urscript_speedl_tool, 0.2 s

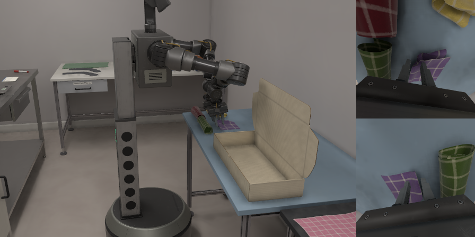R 241 738 1961, 19 97 17, -96 22 -15, 29. L 227 739 2050, 23 96 -12, 96 -21 16, 26. Base. Camera 776, 0 34 94, 100 1 0

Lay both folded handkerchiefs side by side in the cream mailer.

speedl(in_tool([-0.008, -0.004, -0.068, -0.28, 0.12, 0.06]), a=5) # right
rq_move(189) # right
speedl(in_tool([0.036, 0.006, -0.074, 0.25, 0.11, -0.04]), a=5) # left
rq_move(185) # left
set_base([0.000, 0.000, 0.00])
